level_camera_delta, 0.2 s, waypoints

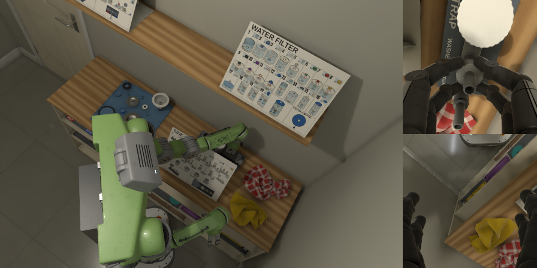R 220 1524 280, 0 100 0, -20 0 98, 126, tips 18 -74 147, 18 74 147, -18 74 147, -18 -74 147. L 378 1676 785, -1 100 0, 36 0 93, 11, tips 20 12 146, 18 -15 146, -18 -14 145, -18 14 146. Base. Camera 1775, 10 88 46, 99 -12 0

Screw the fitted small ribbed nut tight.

R500500500i500500500m500500500 L500499500500554500490t498484492i500525488m500523489r500475488 B500500500
